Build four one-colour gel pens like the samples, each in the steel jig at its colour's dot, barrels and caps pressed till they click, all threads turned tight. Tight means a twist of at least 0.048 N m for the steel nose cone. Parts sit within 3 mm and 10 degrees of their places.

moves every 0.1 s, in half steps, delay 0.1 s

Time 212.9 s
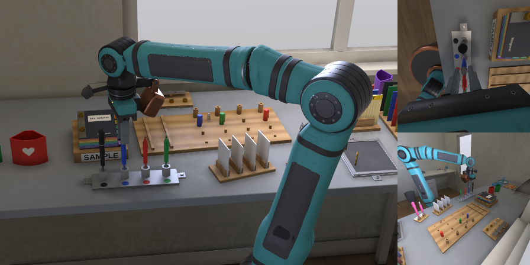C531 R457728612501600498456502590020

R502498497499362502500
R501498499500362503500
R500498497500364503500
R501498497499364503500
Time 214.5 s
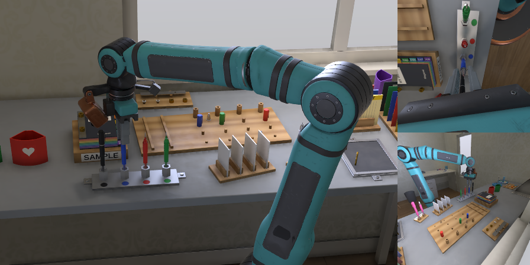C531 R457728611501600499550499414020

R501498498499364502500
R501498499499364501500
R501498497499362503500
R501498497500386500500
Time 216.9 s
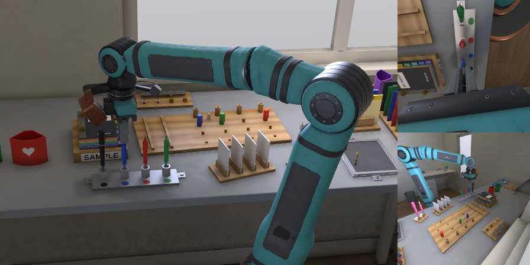C531 R457728611500600499523499403010

R500498498501636496500
R502498498500636498500
R501498498501638498500
R501498497501638497500
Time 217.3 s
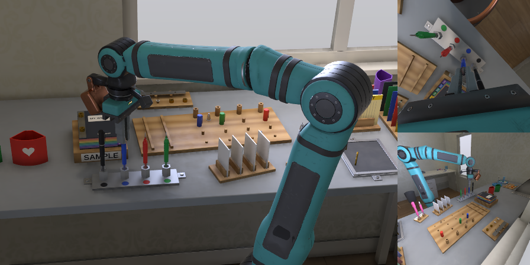C531 R457728612501600499447499416010

R502498496502638499500
R503498497501638498500
R502498496501638498500
R501498498501636498500
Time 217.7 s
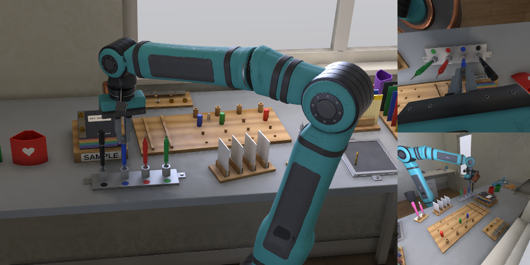C531 R457728611500600499402500480010

R500498498500636496500
R502498498500636496500
R501498497501638497500
R501498497501638497500
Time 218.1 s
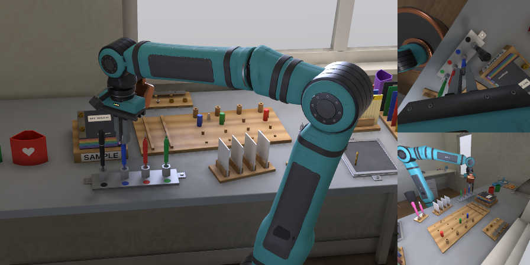C531 R457728611500600499418501557010

R500498497500638497500
R501498498500638497500
R501498498499638497500
R502498499501630498510
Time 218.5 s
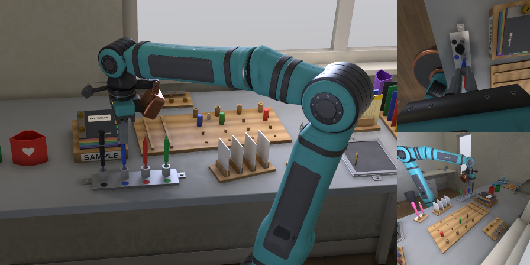C531 R457728611500600499484501599010

R502498498500592498500
R502498498500550498500
hold
R499498498500496500500
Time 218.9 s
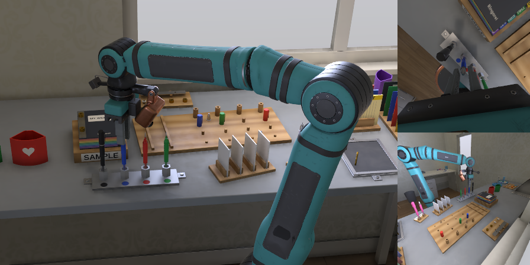C531 R457728611501600499534501594020

R501498497500456500500
R501498497499412503500
R501498498499380502500
R500498498498366502500
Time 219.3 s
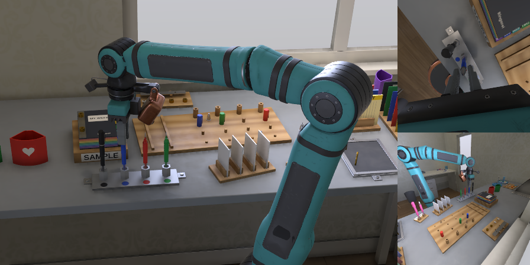C531 R457728611501600499505501600020

R500498496500364502500
R501498496500362502500
R502498496499362502500
R501498498500362503500
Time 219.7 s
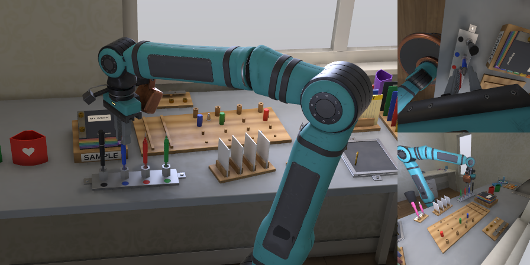C531 R457728611501600498432502573020

R500498500500362503500
R501498497499362503500
R501496497499362503500
R502498498500364502500
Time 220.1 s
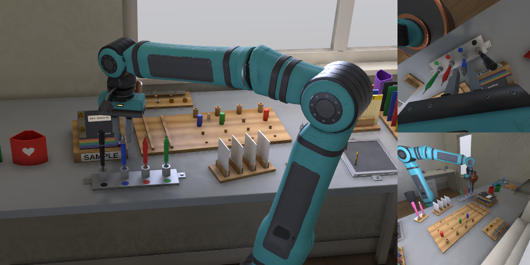C531 R457728611501600498400501501020

R500498498500364502500
R501498498499364502500
R501498498499362502500
R501498498499362502500
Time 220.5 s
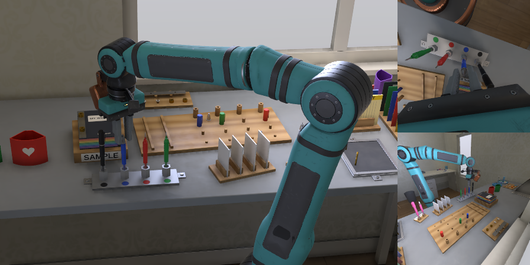C531 R457728611501600499429500429020

R500498497500362503500
R501498497499362503500
R501498498499362502500
R502498498498362502500
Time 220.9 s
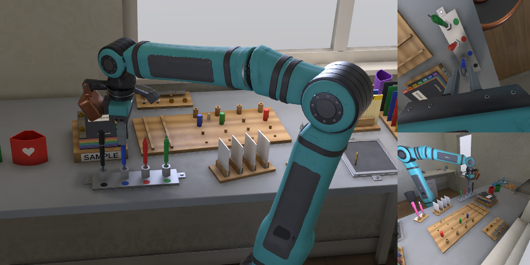C531 R457728611501600499502499400020

R500498498498364502500
R501498498497364501500
R501498498499362502500
R501498499499362501500
